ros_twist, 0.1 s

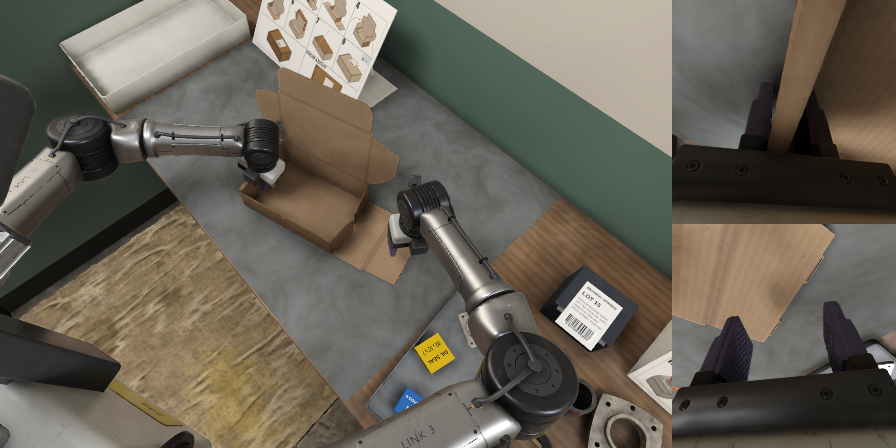R 567 -254 64, 0 0 -100, 59 -81 0, 65. L 574 134 24, 1 22 -98, -5 -97 -22, 21. Base. Camera 193 -299 878, 38 23 -90, 48 -88 -2

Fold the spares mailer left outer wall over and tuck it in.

right_twist: {linear: {x: -0.002, y: -0.073, z: -0.029}, angular: {x: 0.00, y: 0.00, z: -0.70}}
right_gripper: {position: 0.065}
left_twist: {linear: {x: 0.003, y: -0.002, z: 0.046}, angular: {x: -0.09, y: -0.01, z: 0.01}}
left_gripper: {position: 0.020}
cmd_vel: {linear: {x: 0.000, y: 0.000}, angular: {z: 0.00}}
